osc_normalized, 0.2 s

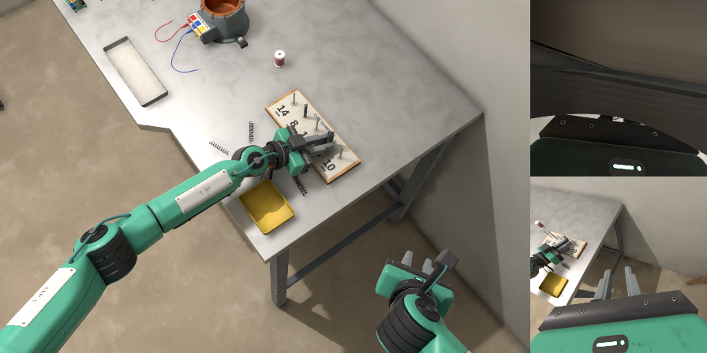R 592 -317 244, 71 -5 -70, -7 -100 1, 24. L 884 -73 34, 67 -70 -26, 72 69 0, 16. Camera 277 -171 1131, 39 17 -91, 36 -93 -2

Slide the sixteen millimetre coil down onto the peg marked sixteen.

[0.000, 0.000, 0.000, 0.000, 0.000, 0.000, 0.56, 0.001, 0.002, -0.004, 0.000, 0.000, 0.000, 0.43]
